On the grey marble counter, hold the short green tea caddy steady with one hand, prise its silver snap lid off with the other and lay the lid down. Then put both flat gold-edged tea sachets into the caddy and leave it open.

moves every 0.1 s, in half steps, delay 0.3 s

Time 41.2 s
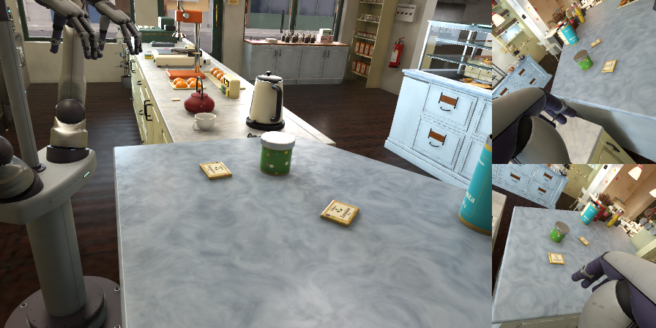C525 R389542491500600499597500474105t516488636i528615637m505616638r482616634 L392550564500600499403500526106t517512636i528385637m505384638r482384634

hold
R510504498502502500500
R524512497503504497500
R546522496507508494500
R568532493512512489500
R588542491515516486500
R596546491515518486500
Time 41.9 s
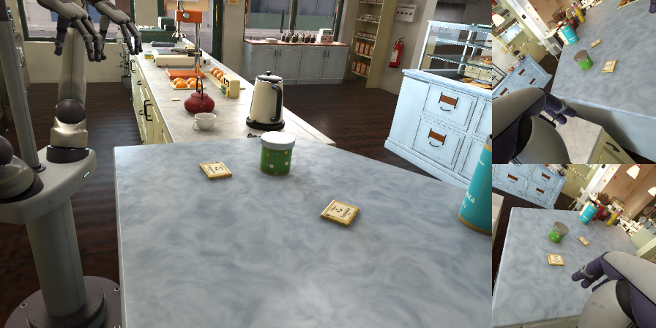C525 R393544490501600501596499472105t516488636i528615637m505616638r482616634 L392550564500600499403500526106t517512636i528385637m506384638r482384634

R598548491515518486500
R598548491517518484500
R598548491517520484500
R598548491517520484500
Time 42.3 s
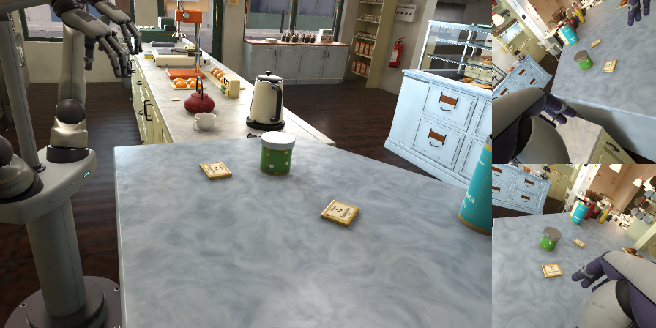C525 R412553489510599512592495461105t516488636i528615637m506616638r482616634 L392550564500600499403500526106t517512636i528385637m505384638r482384634

R598548491517518484500
R600548491517518484500
R598548491515520486500
R596548491515520486500
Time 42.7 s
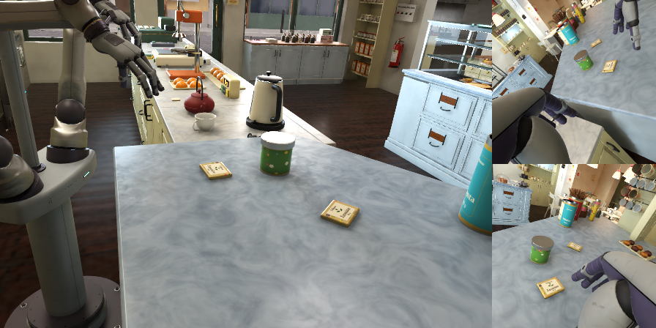C525 R434563487523595522585492448105t516488636i528615637m505616638r482616634 L392550564500600499403500526106t517512636i528385637m506384638r482384634

R599548493517518484500
R601550492517518484500
R598548491517520484500
R600550491517520484500
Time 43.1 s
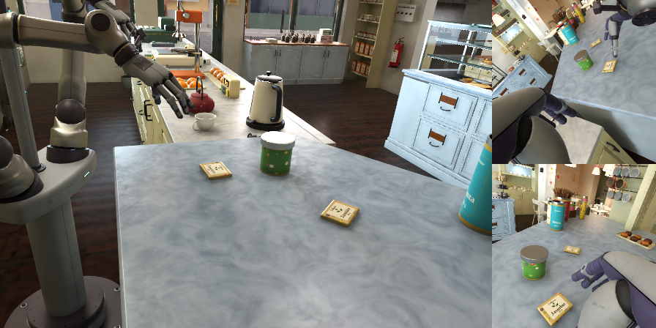C525 R458575485537588530575491434105t516488636i528615637m506616638r482616634 L392550564500600499403500526106t517512636i528385637m505384638r482384634

R599548493515518484500
R601548494515518484500
R601548492517520484500
R599548493517520486500
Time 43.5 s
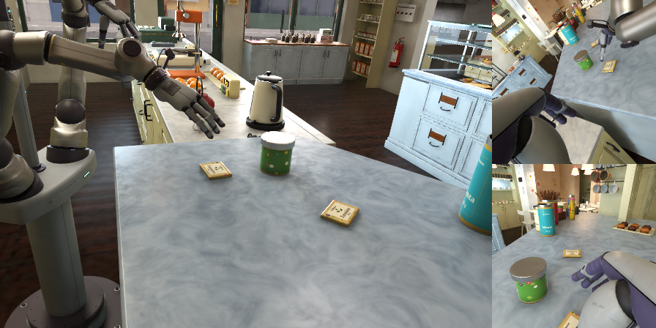C525 R477584484548581534566493425105t516488636i528615637m506616638r482616634 L392550564500600499403500526106t517512636i528385637m505384638r482384634

R597546493517518486500
R593546494515518486500
R577538496512514487500
R555526498508510490500
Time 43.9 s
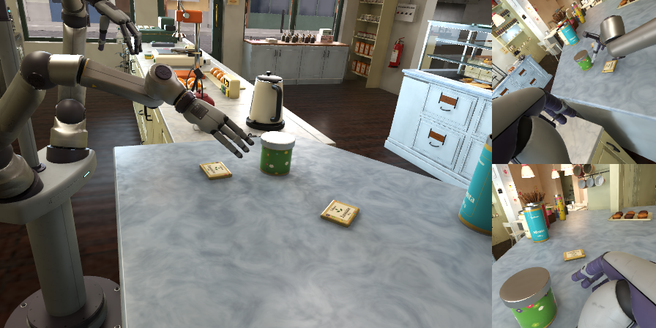C525 R499594482560571536554497416105t516488636i528615637m506616638r482616634 L392550564500600499403500526106t517512636i528385637m506384638r482384634

R532512497505508493500
hold
hold
hold
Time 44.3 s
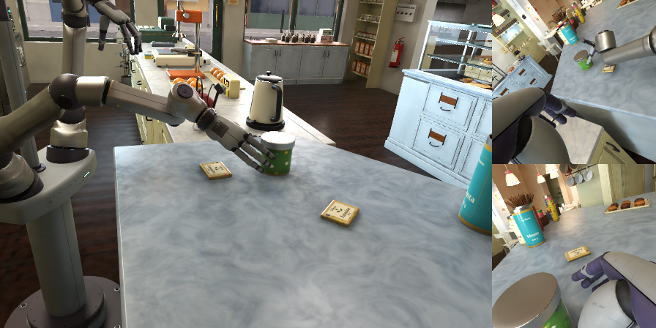C525 R514602481568563536546500411105t516488636i528615637m505616638r482616634 L392550564500600499403500526106t517512636i528385637m505384638r482384634

R502500502
R510504506502498498500
R517510513505496493500
R527516519506496489500
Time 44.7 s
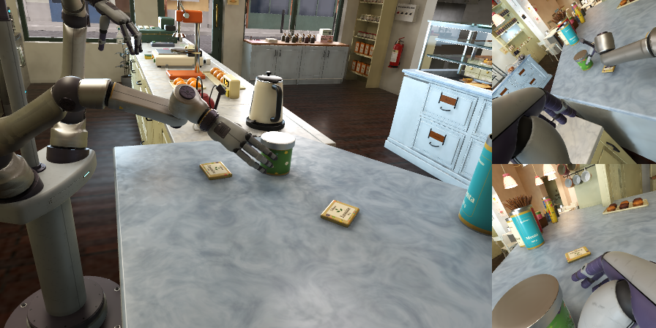C525 R514601481569563535546500411105t516488636i528615637m506616638r482616634 L392550564500600499403500526106t517512636i528385637m506384638r482384634

R536520525507496486500
R540520526509496486500
R536518523509498486500
R528510516506500490500
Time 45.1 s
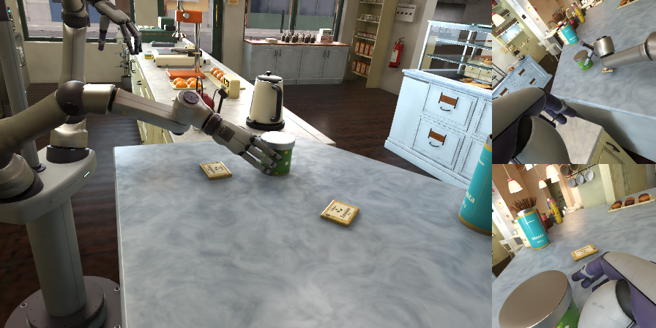C525 R519604484572558539548500412105t516488636i528615637m505616638r482616634 L392550564500600499403500526106t517512636i528385637m506384638r482384634

R519506510505500493500
R510500506
hold
hold
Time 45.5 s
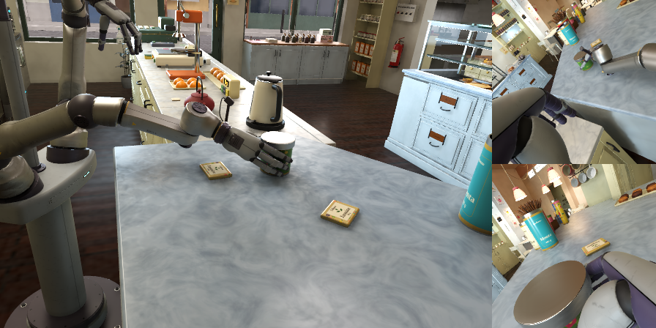C525 R526607489576550543549500413105t516488636i528615637m506616638r482616634 L392550564500600499403500526106t517512636i528385637m505384638r482384634

hold
Rt500502501i500497501m500497500r500497500
Rt500508501i499492501m500492500r501492500
Rt500511501i499489501m500488500r501488500
Rt500513500i499489500m500488500r501488500
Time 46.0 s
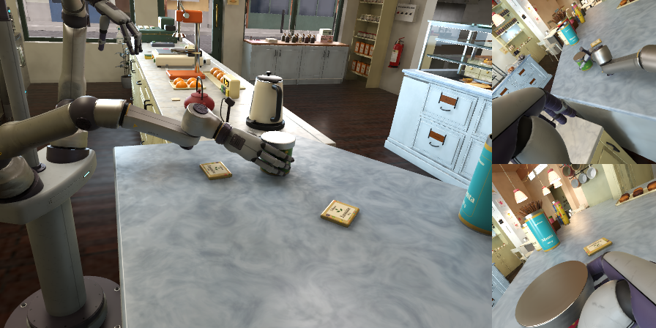C525 R527607489576548543549500413105t516488636i528615637m505616638r482616634 L392550564500600499403500526106t517512636i528385637m506384638r482384634

Rt500511500i499490499m500488500r501488500
Rt499500500i500501500m500499500r500496500
Rt500510501i500497501m500499500
Rt501524501i500491502m500497500
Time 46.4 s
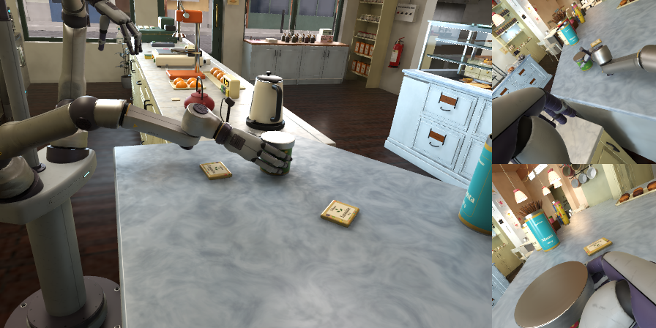C525 R527607489576548543549500413086t517500637i527603638m506603638r484603634 L392550564500600499403500526106t517512636i528385637m505384638r482384634

R500498498t502532499i499484501m500492499
R500482498500496500500i499484501m500491499r500499500
R500464498500492500500t501530498i499482500m500489499r500495500
R492454500498488502500t502530498
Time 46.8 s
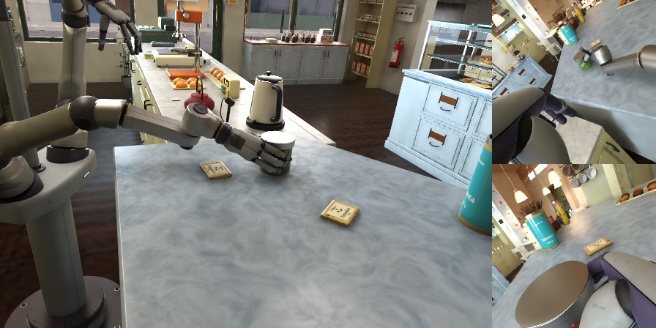C525 R527607489576548543549500413083t517503637i527603639m506602638r484601634 L392550564500600499403500526106t517512636i528385637m506384638r482384634

R482458502499484504500m500489499r500494500
R472464502501480504500
R466474501500476502500
R457486501500476500500
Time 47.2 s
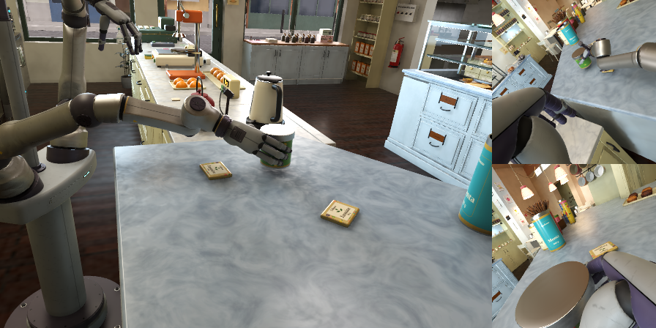C525 R525599489573549548555501417080t516504637i527600639m506601638r484600634 L392550564500600499403500526106t517512636i528385637m506384638r482384634

R447494501500476498500
R434498506500478498500
R423502511500478498500
R413504515500480500500
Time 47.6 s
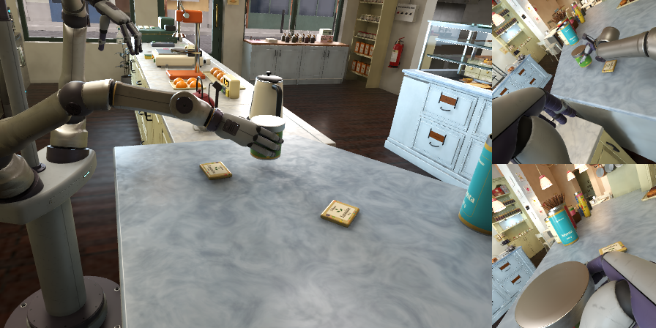C525 R517595490563549560568502427080t517504637i527600639m505601637r484599634 L392550564499600499403500526106t517512636i528385637m506384638r482384634

R404504519498482500500
R396504521498482502500 L507504492
R392504521498484502500 L514512479
R390506520500484502500 L528522459
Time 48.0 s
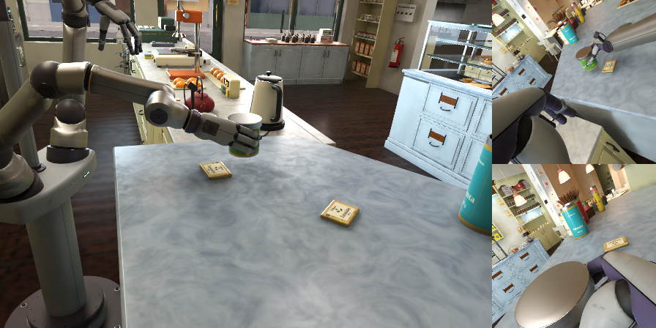C525 R497595493554548570579500439080t517504637i527600639m506601637r484599634 L392550564499600499403500526106t517512636i528385637m505384638r482384634

R388508520500484502500 L541532442
R390510520500482502500 L551540425
R392512519500482502500 L552542421
R395514517500484502500 L556544418
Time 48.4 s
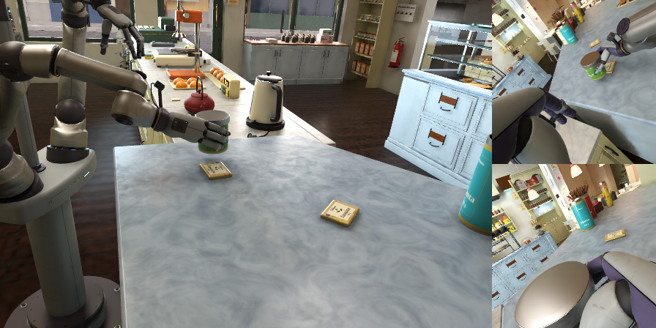C525 R476596497547548574584500446080t517504637i527600639m505601637r484599634 L396554558499600499403499526106t517512636i528385637m505384638r482384634

R398514518500484500500 L556544418500498498500
R405518516500484500500 L556544418
R415520514500486502500 L556544416
R429520513500486502500 L558544418
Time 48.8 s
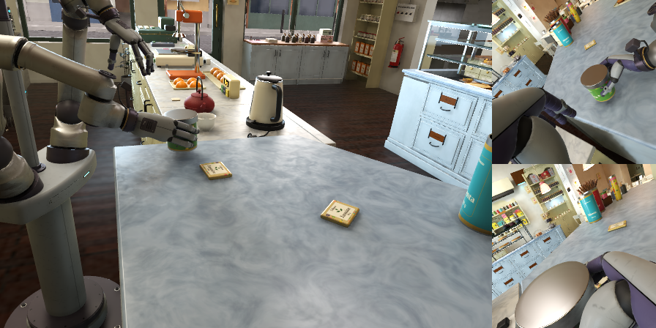C525 R453598502540548578589500455080t517503637i527600639m506601637r484599634 L408563541499600500403499526106t517512636i528385637m505384638r482384634

R441522511500488502500 L557544416
R464524506500490502500 L554542421
R486524501500492500500 L549540426500498498500
R498520500500494500500 L540532440
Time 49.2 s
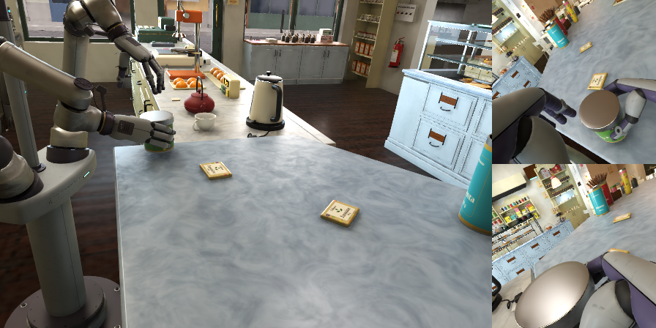C525 R436602505532548581593500463080t517504637i527600638m506601637r484599634 L420572523499600500403499525106t517512636i528385637m505384638r482384634

R498512500 L528520459
R500506500 L516510480
R500504500
Rt498530498r500495500 L500500500
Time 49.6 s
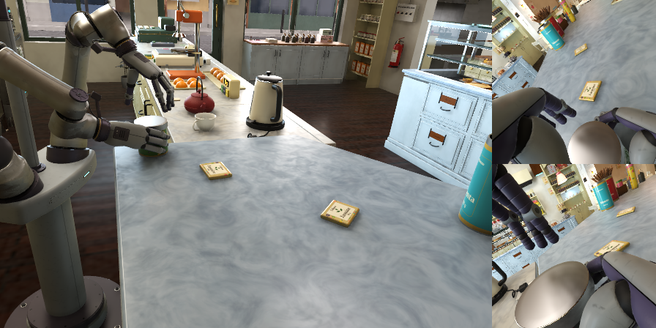C525 R432606506529548583595500467080t517503637i527600638m506601637r484599634 L430580508500600500403500524106t517512636i528385637m505384638r482384634

hold
L500500500
L502506502
L502516502
L503528503
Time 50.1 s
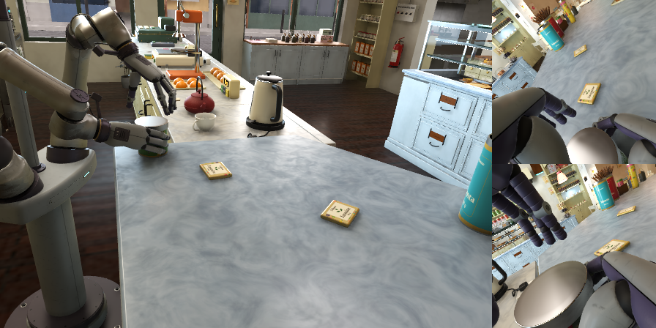C525 R432607506528548583595500468080t518503637i527600638m505600637r484599634 L431581507500600500403500524106t517512636i528385637m506384638r482384634

L501538504
Rt497530497i500485500m500491500r500495500 L501542504
L500538502
L502530502
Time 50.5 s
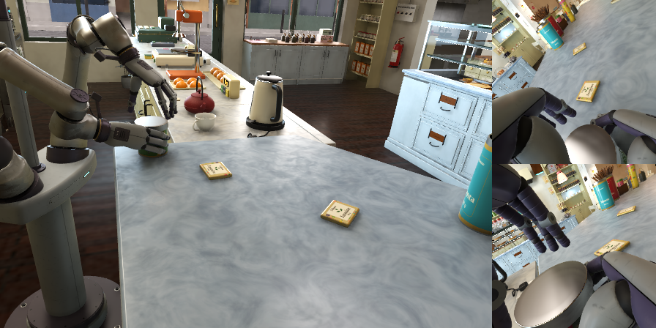C525 R432607506528548583595500468080t518503637i527600638m505600637r484599634 L432585507500600500403500524106t517512636i528385637m505384638r482384634

L500520500
L500510500
Rt496530498i500486501 L500504500
Ri500486501
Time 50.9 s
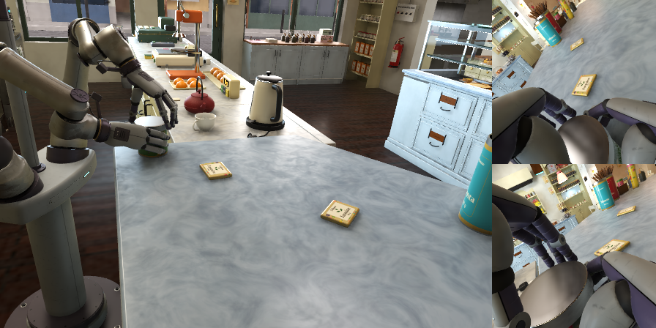C525 R432607506528548583595500468080t518503637i527600638m506600638r484599634 L432593508500600500403500524106t517512636i528385637m505384638r482384634

Rt496529498i500486501
Rt496530498i500485500 Lt500499500i500501500m500501500r500501500
Ri500485500 Lt500494501i499506501m500507500r501507500
Ri500485500 Lt500489501i499512501m500512500r501512500
Ri500486500 Lt500487501i499513501m500512500r501512500
Ri500486500 Lt500498501i500502501m500499500r500504500
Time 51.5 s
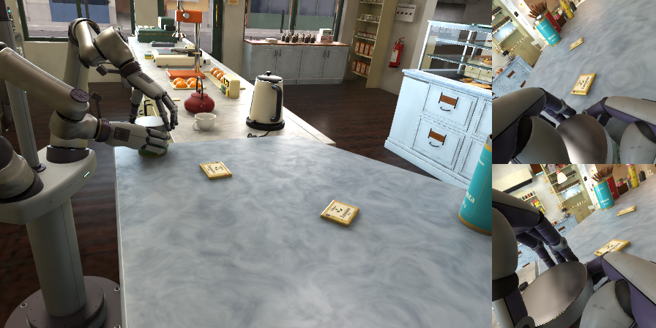C525 R432607506528548583595500468080t518503637i527600639m505600638r484599634 L432593508500600500403500524106t517512636i528385637m505384638r482384634

Ri500486500 Lt500487503i500505502m500500501
Ri500486501 Lt500474503i499512503m500504501
Ri500486501 Lt501467501i499518502m500508500
Ri500486500 Lt501470501m500509500
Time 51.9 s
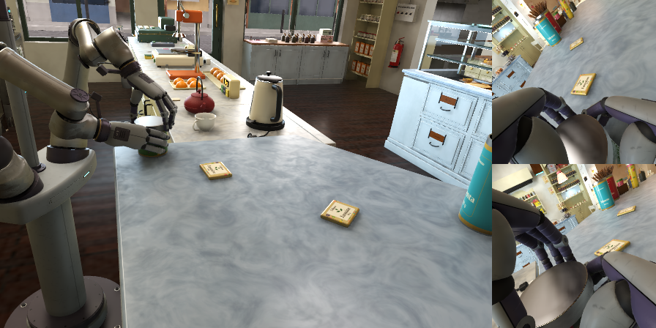C525 R432606506528548583595500468080t517503637i527599638m505600638r484598634 L432594508500600500403500524096t517505636i528393638m505393638r483396634

Rt496530498i500485500 Li499519502
Ri500485500 L502500500500500502500i499519502
Ri500486500 L502498500501500504500
Ri500486500 L502494502501500506500
Ri500486500 L502490502501500506500
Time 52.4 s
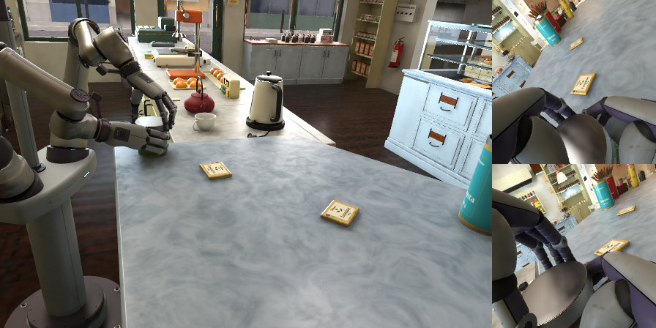C525 R432607506528548583595500468080t517503637i527600639m506600638r484599633 L432593508500600500403500524093t516501638i528392638m505391638r483395634

Ri500486500 L504488499502500508500
Rt495530497i500486500 L502482500501500504500
Ri500486500 L500478500500500498500
Ri500486501 L496478501498500492500
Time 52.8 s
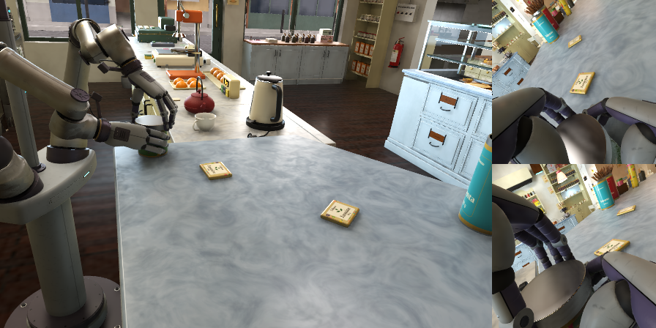C525 R432607506528548583595500468080t517503637i527600638m506600638r484599633 L432592508497600501403497524093t516501638i528392638m506391638r483395634

Rt495530498i500486501 L498482498498500492500
Rt495529498i500486501 L498488498499500494500
Ri500486500
Rt495530498i500486500
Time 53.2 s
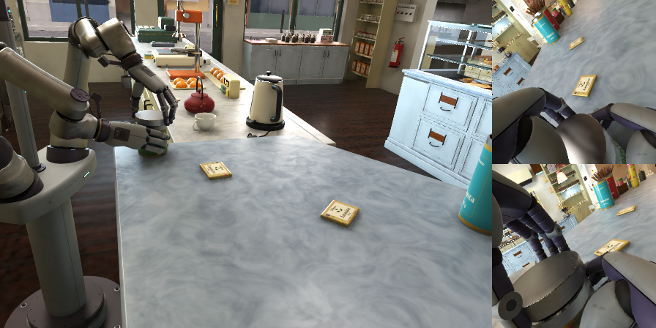C525 R432607506528548583595500468080t517503637i527600638m505600638r484599633 L432588508497600500403497524093t516501638i528392638m506391638r483395634

Ri500486500
Rt496527498i501488500
Rt498512500i500494500m500496500r500498500 L513500503500502500500
R500502500t500499500i500501500m500501500r500501500 L531500510500504500500
R502500500t500499500 L557502518500506500500
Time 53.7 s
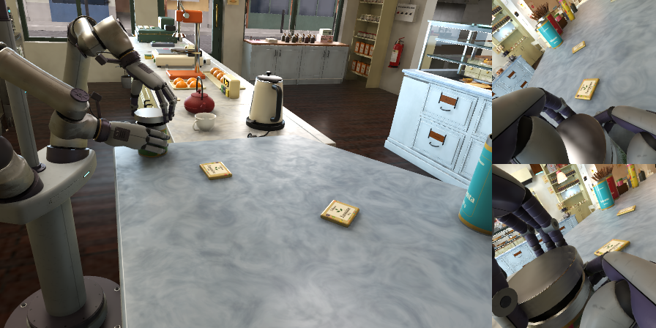C525 R432607506528548583595500468080t517503637i527599638m506600638r484599633 L432587508500600500403500524093t516501638i528392638m506391638r483395634

Rt500499500i500502500m500502500r500502500 L583502525500510500500
R502498502t500499500i500502500m500502500r500503500 L596512528500512500500
Rt500497500i500504500m500504500r500504500 L594524527500512500500t502472501m500510500
Rt500492500i501511500m500510500r499510500 L581548523500510498500
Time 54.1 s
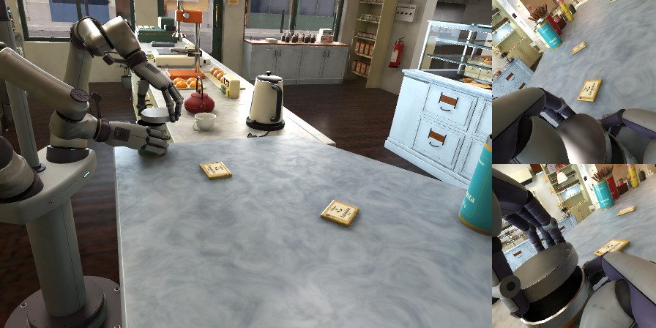C525 R432607506528549583595500468083t517501637i527601638m506601638r484600633 L438586509500600500404500527093t516501638i528392638m506391638r483395634

Rt500488499i501508500m500512500r499513500 L563574519500508498500
Rt499491499m500510500 L546586515500506500500
R500500500500500502500i500504499r499506500 L537590510500504500500
R500500498 L524576507
